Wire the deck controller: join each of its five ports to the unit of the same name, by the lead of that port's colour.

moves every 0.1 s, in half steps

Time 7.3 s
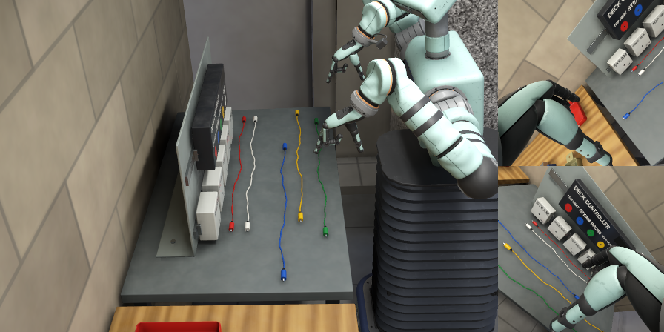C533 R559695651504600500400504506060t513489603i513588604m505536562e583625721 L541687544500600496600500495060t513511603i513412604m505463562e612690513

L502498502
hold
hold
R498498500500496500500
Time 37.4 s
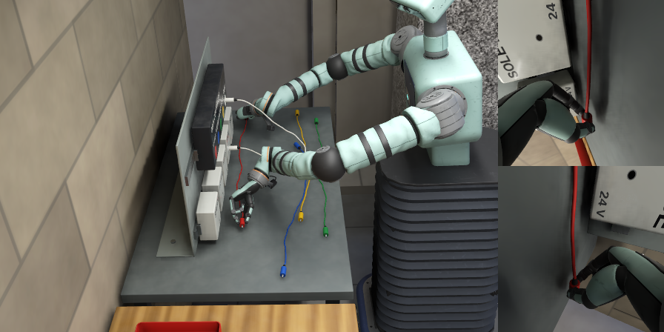C533 R483776755504562579400500505001t512529604i514550605m505537557e568730752 L480777600501562421600500502002t512471604i513451605m506463556e541719578

R555450492 L529450504500502500500e497476478
R565454491500494500500t504527487i505473486m500500498e539486547 L543454502500508500500m500500498
R574462492500488500500 L559464500500512498500
R587468490500484500500 L579470499500516498500
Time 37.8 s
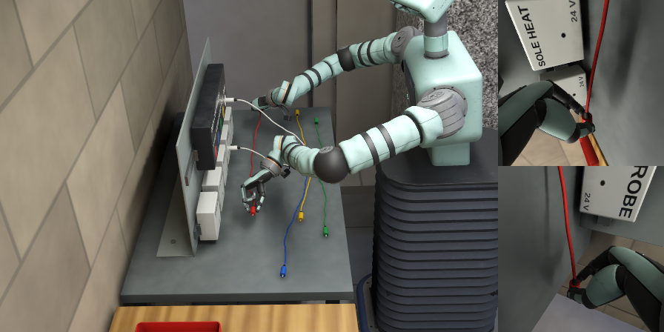C533 R497767753498562578400500497001t512529604i513550605m506537555e578728763 L490768601495562422600500494002t512471604i513451605m506463554e541714569

R600472490500480500500m500501498 L595472499500520500500m500499498
R608476489502478500500e575464558 L605476498500524500500e517492449
R611478489502476500500 L611480497498526498500e518492455
R612480491500474498500 L611480499498526498500e517498463
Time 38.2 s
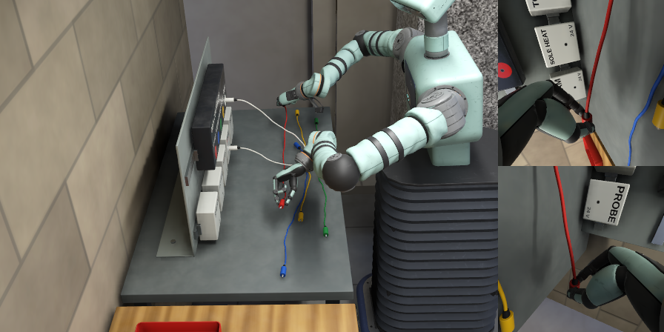C533 R520763750483562577402499479002t513529604i513550605m506538553e594720776 L512763601480562424597500474002t512471604i513451605m506462553e545712558

R608482489500474498500 L609480499500526500500e511490474
R582492479500472498500 L595482503500530500500e507488481
R550502465500468500500 L572480508498534498500e508490485
R514504443500464500500 L529484518498534498500e502484488
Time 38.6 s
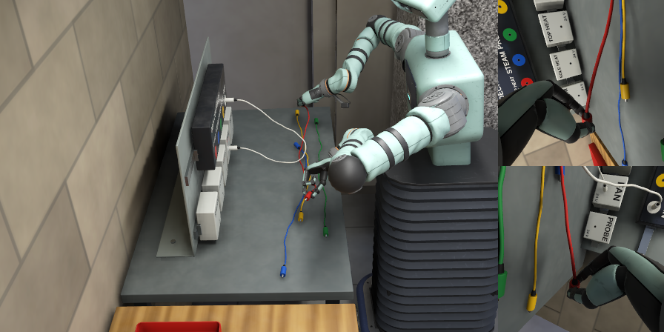C533 R534762744466562571410500457002t512529604i513550605m506538553e607708782 L529759602462562431588500452002t512471604i513451605m506462553e548710552

R487502421500464498500 L489488526500534498500e495464493
R473496407500466498500 L467482525500534498500e495442493
R470486401500468500500 L460472520500534500500
R474478399500470502500 L463464513500534500500
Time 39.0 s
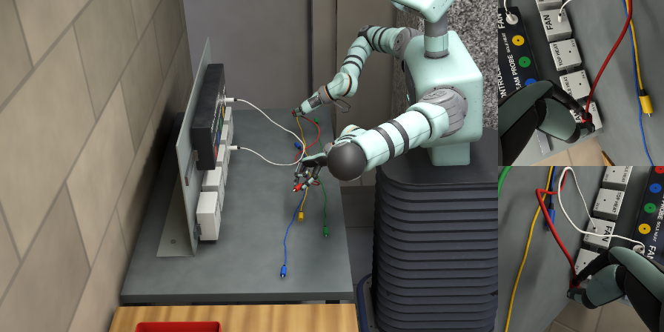C533 R528761724449562560423500436002t512529604i513550605m506538553e600716779 L521755608446561443572500431002t512471604i513451605m506462553e547700550

R480474398500470500500 L467462509502532500500
R486472397500468500500 L471458506502532500500
R488470399498468500500e439516464 L473454506500534500500
R490468400498466500500 L477452505500536500500
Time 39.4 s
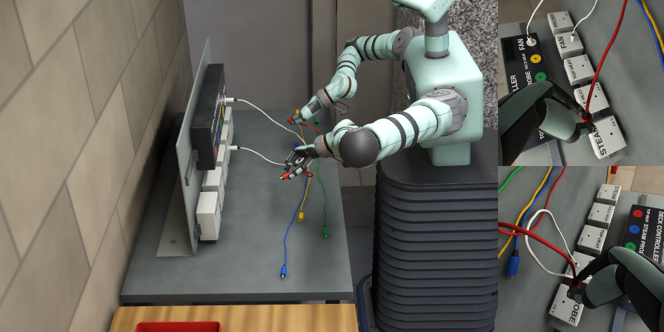C533 R524755701437562547441500419002t512529604i513550605m506538553e586723771 L514745610433561458553500415002t512471604i513451605m506462553e553686543

R490470400500466500500 L482450504502536500500
R478480402500466500500 L493450505502534498500
R463490406498468500500 L497452505500534498500t506473487
R456496413498470500500e443492455 L491458507500532500500e535464479
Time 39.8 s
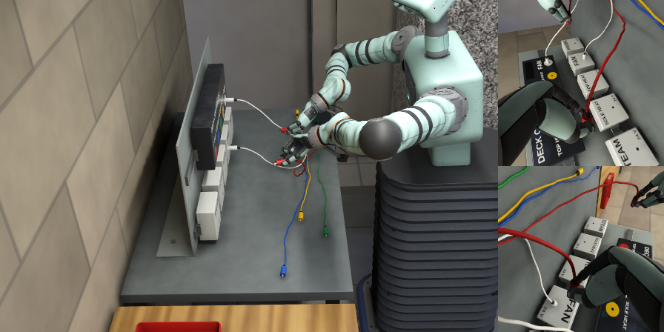C533 R517752679427562530462500407002t512529604i513550605m506538553e573725760 L511735612425562477529499404003t513471604i513451605m506462553e563676535

R455502421498470500500 L479466509502530500500e526472486
R452506434498474500500 L467472511502526500500e512480498
R452510446498478500500 L461478511500522500500
R450520456500482500500 L455482510500520500500
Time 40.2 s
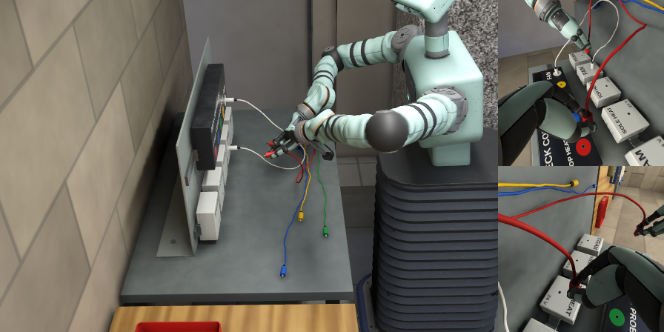C533 R506754664423562516480500402002t512529604i513550605m506538553e563723751 L503730614422562491511500401003t516471604i513451605m506462553e566671534

R443526467500484502500 L449486509500518500500
R440534478498486500500 L445490508500514500500t501473487
R440540486498488500500 L442494506502510500500
R440542492498490500500 L442496506500510500500
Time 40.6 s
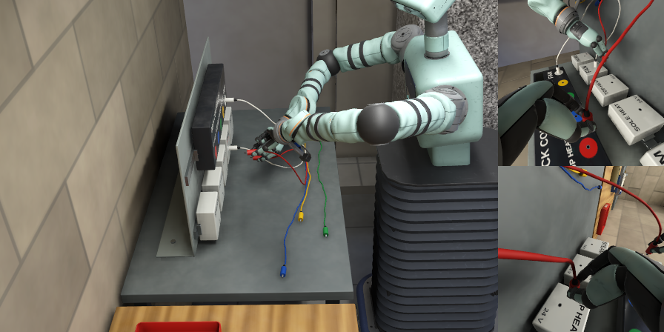C533 R493763658422561508490500400002t512529604i513550605m506538553e559723745 L490729616422562500500500400002t515471604i513451605m506462553e562669538

R443540494500492500500 L446496505500510500500
R455532496500494500500 L456494506500508502500
R467522498500496500500 L470496504500504502500
R484510500 L486496502500502500500
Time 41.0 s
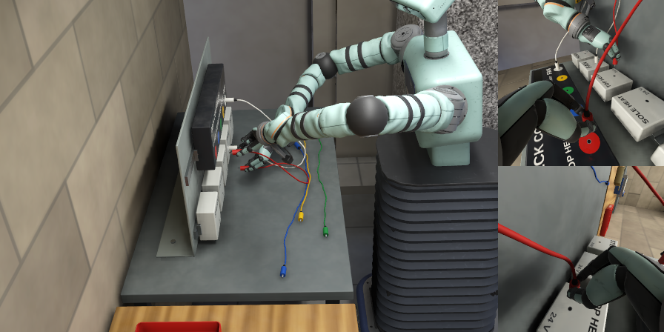C533 R483769657421562504495500400002t512529604i513550605m506538553e555722739 L480729617422562504495500400002t515471604i513451605m506462553e558667544

R496500503
hold
hold
hold
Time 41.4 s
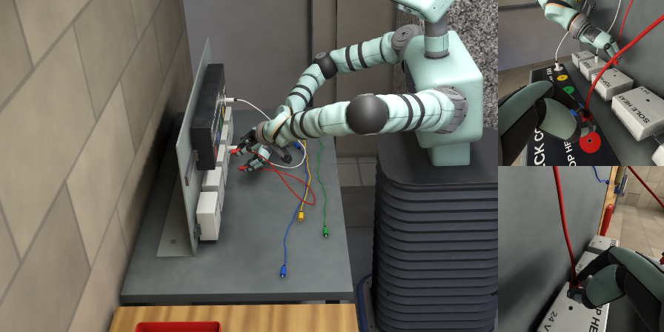C533 R483769657421562504494500400002t512529604i513550605m506538553e555722738 L480729617421562504495500400002t515471604i513451605m506462553e557666545

hold
R502498502 L502498502
R502500502i505474487 L505498503
Lt500473488
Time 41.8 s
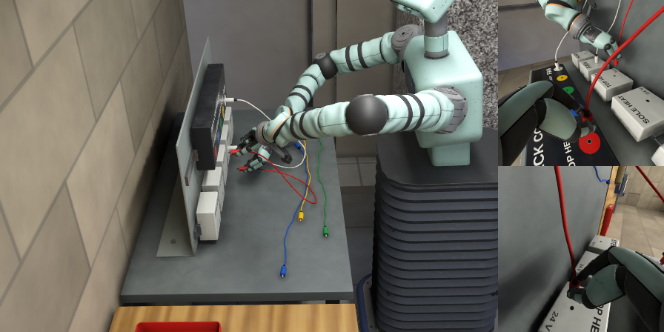C533 R483770657421562504494500400002t513529604i513550605m506538553e555723738 L480729617422562504495500400002t515471604i513451605m506462553e557667545

hold
R502496502
hold
hold
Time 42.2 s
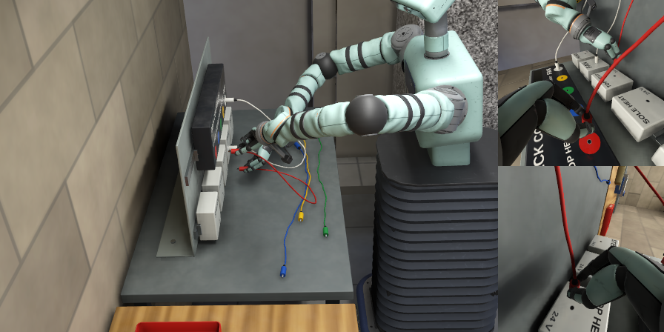C533 R483770657421562504494500400002t513529604i513550605m506538553e555723738 L480729617422562504495500400003t511471604i513451605m506462553e557667545

hold
hold
Lt506473487
R500496502 L498496502
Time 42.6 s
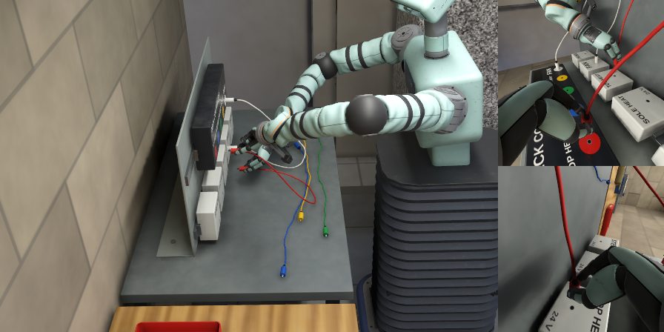C533 R483770657421562504494500400002t513529604i513550605m506538553e555723738 L480729617422562504495500400002t510471604i513451605m506462553e557667545

R490498501 L488496504500498500500
R480498503500498502500 L482496502500498498500
R476498503 L478498501500496498500
R476496503 L476496503
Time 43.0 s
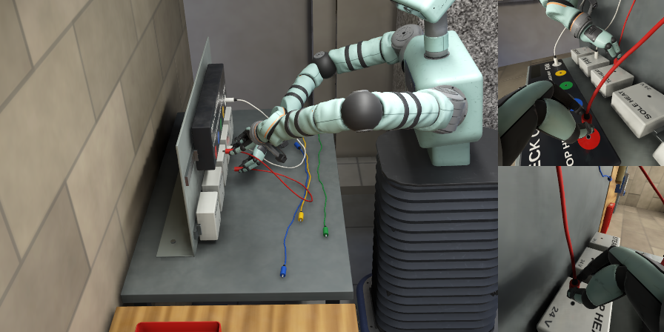C533 R478770657421561504495500400002t513529604i513550605m506538553e554721736 L476729617422563502497500400002t511471604i513451605m506462553e555666548

R480496503 L480496503
R484496502 L486496502
R490496499 L490496501t507473487
R492496501 L492496501
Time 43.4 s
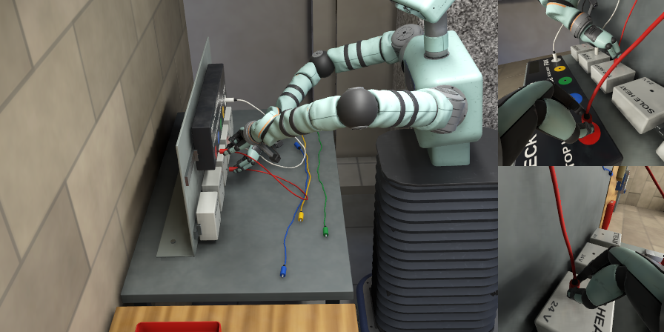C533 R474770657421561504495500400002t513529604i513550605m506538553e552719734 L472729618422563502497500400002t511471604i513451605m506462553e553665551

R492496501 L492496501
R492496503 L494498501
R490498503 L492498501
R488500504 L490500499
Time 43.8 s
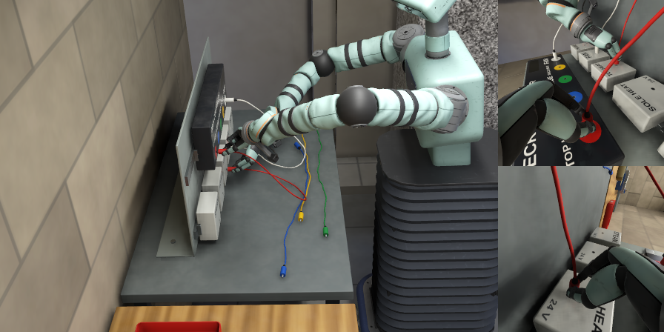C533 R473770657421561504496500400002t514529604i513550605m506538553e551718733 L471729618422563503497500400002t514471604i513451605m506462553e552665552

L490500499
hold
hold
R493500505
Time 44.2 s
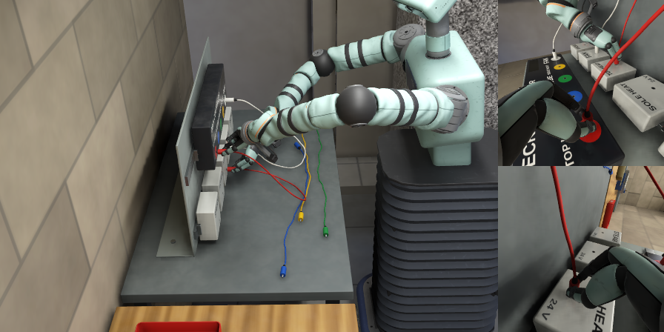C533 R473770658421561503496500400002t514530604i513550605m506538553e551717732 L470729618422563503497500400002t514471604i513451605m506462553e552665553

R491500505 L492498499
R487500506 L488498498
R483500506 L484500498
R479502507 L482502499
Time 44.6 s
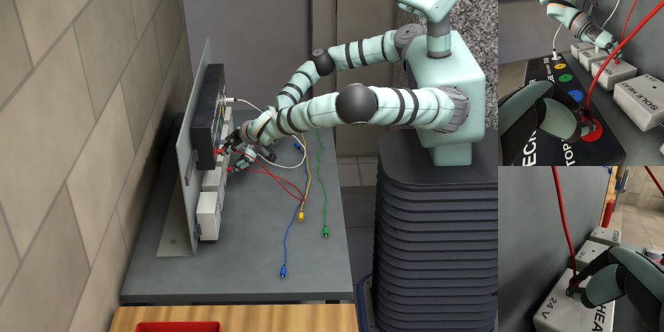C533 R472770658421561503496500400001t515530604i513550605m506538553e550717732 L470728618422563503497500400002t516471604i513450605m506462553e551665554

R477502507 L479504497
Ri505473486 Lt500474487
L485502496
hold
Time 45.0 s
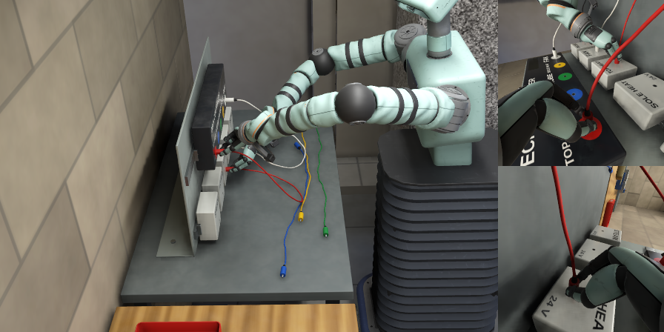C533 R471770658421561503496500400002t516530604i514550605m506538553e550716731 L469728618422563503497500400002t516471604i513450605m506462553e551665555

hold
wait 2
R491502505500500500500t500520491i503479490 L490500497t499480492i504521491
R495500505t500507498i501492498 L494500499t499493498i501507498
R498498502t500499500i499500500 L498498500500500500500t500501500i500499500
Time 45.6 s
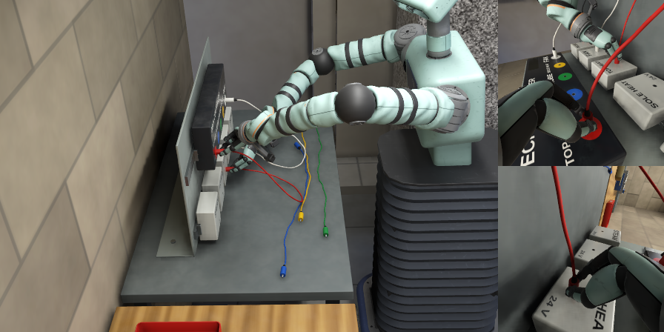C533 R471769658421561502497499400002t516529604i515551605m506538553e550715731 L469728618422563503497500400003t516472604i513450605m506462553e551665555

R502496502t500499500i499501500 L502494500t500501500i500499500
R510484501t500498500i500502500 L510482501t500501500i500498500
R520470501t500498500 L520470501t500502500i500498500
R535462501t499494500i500505500m500500501 L534468499500498502500t499506500i500495500m500500501
